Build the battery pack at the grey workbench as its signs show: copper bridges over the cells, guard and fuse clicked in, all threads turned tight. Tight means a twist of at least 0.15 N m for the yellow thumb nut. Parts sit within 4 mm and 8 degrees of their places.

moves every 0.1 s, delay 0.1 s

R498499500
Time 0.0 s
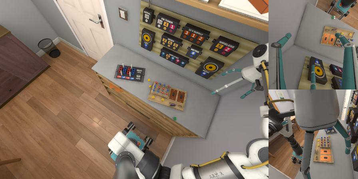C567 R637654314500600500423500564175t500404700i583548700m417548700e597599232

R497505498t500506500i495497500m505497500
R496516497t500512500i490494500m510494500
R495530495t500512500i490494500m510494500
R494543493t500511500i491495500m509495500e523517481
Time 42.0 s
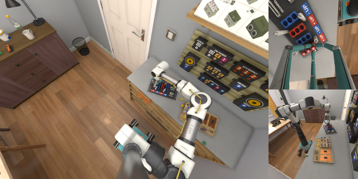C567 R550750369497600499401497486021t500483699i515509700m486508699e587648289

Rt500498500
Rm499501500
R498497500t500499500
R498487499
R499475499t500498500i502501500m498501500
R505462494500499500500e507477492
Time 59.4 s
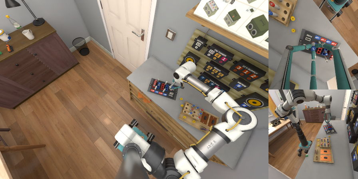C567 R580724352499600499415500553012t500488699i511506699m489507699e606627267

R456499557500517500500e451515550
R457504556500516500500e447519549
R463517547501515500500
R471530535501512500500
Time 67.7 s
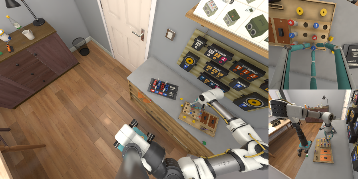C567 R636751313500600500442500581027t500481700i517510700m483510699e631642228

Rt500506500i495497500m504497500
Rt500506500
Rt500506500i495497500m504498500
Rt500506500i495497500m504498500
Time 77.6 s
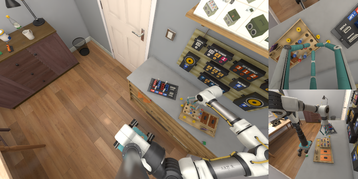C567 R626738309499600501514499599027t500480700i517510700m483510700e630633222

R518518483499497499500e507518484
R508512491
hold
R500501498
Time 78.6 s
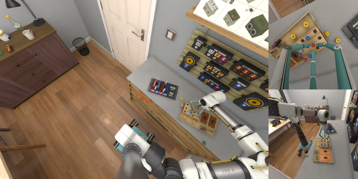C567 R631744305500600500512500599027t500480700i517510700m483510700e632638219

R499521500
R499517500
R498510500
hold
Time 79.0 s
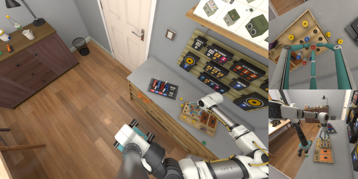C567 R631750304500600500512500599027t500480700i517510700m483510700e632640220

hold
Rt500506500i496498500m505497500
hold
Rt500506500i496498500m505497500
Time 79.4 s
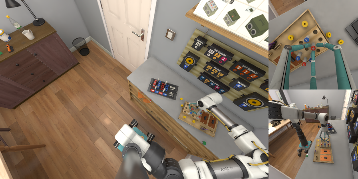C567 R631751304500600500512500599021t500484700i515509700m485508700e632641220

Rt500506500i496497500m505497500
Rt500506500i496497500m505497500
Rt500504499i497498499m504498499
Rt500508496i490495496m510494495
Rt500513494i484491493m516490492
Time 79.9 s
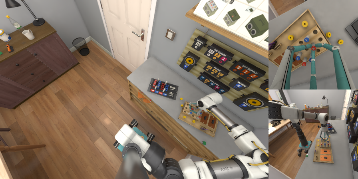C567 R631751305500600500512500599014t500488700i513507700m489507700e632641220

Rt500514494i482489492m518489491
hold
hold
R499493500m517490493
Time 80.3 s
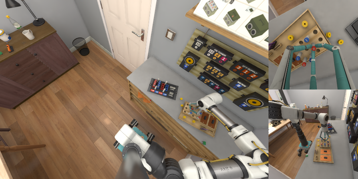C567 R631751304500600500512500599012t500490699i512507699m489506699e632641220

R499486500
R499475500
R498466499e498486493
R498452500e496478492
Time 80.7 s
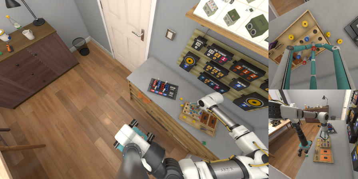C567 R631747304500600500512500599012t500490699i512507699m489506699e632639218

R495442504500501500500
R482445517500504500500
R467456531500507501500
R455471544500508501500e487482541
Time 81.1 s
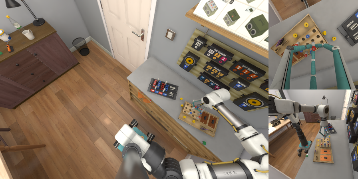C567 R630732306500600501513499599012t500490699i512507699m489506699e631633218

R448482551500509500500
R445490554501509500500t500512496i482490492m518490492
R444494554501510500500e480494554
R444495555502510501500e477496555
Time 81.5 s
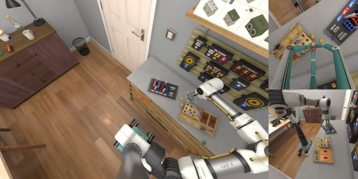C567 R614725323500600501523499597012t500490699i512507699m489506699e624627237

R444495555501509501500e473497556
R444495554501509501500e471499554
R444496554501509500500e468501554
R444496554502510500500e465502553
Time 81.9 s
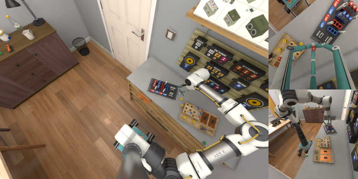C567 R597724340499600501533499594012t500490699i512507699m489506699e615626255

R444497555502510500500e462505552
R444501554502509501500e459510553
R447509551501509501500e459515549
R459526540501507501500e468523540
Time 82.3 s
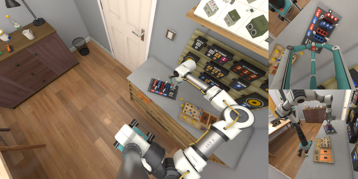C567 R580724357499600503543498590011t500490699i512507699m489506699e603628271

R472541526501506500500e479529530
R485548513e490529518
R493543506e496526511
R497528501e499517506
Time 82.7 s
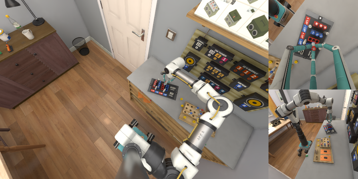C567 R572736365499600503549498587011t500490699i512507699m489506699e598636279

R498515500501500500500e500510503
hold
hold
R499500499
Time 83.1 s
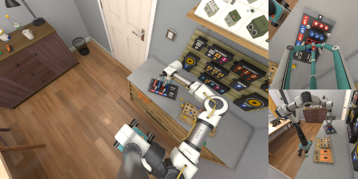C567 R572741366499600504549497587011t500490699i512507699m489506699e598638280

Ri481491492m519491492
R499500499
R498503499500500498500
R498506500500500496500
R497509500
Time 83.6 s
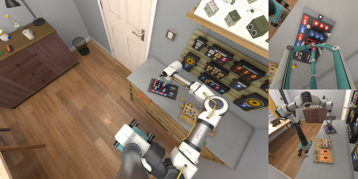C567 R572742366500600504549497587012t500490699i511508699m489506699e597638280

R498510500
R498511500
R499512500500500499500
R499512500
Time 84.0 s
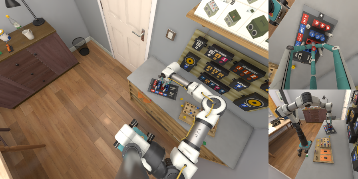C567 R572746366502600504549496587012t500490699i511508699m489506699e597640281

R498511500
R498509499
hold
hold
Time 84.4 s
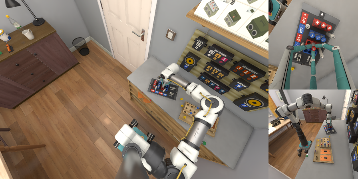C567 R572750366503600504549496587012t500490699i511508699m489506699e596642282

hold
hold
R499499500t500506498i491495496m510496496
Rt500499500i500500501m500500501
Ri501500500m499500500
